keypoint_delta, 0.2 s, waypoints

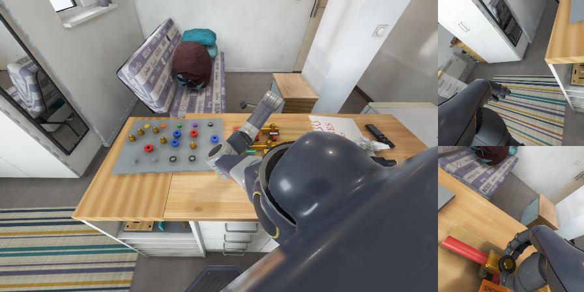R 194 571 668, 0 100 0, 10 0 100, 26, tips 14 26 124, 24 67 125, 6 68 125, -10 42 57, -22 41 52. L -508 485 -36, 0 100 0, 71 0 -71, 96, tips 15 12 123, 21 -106 124, 4 -106 125, -13 -107 122, -28 -104 102. Base. Head -45 48. Camera 1550, 0 74 67, 100 0 0

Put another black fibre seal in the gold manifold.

R501504500500500516496500484t500505499i500498500m500497498r500500501l500500500 L500500500 B500500500 E504499
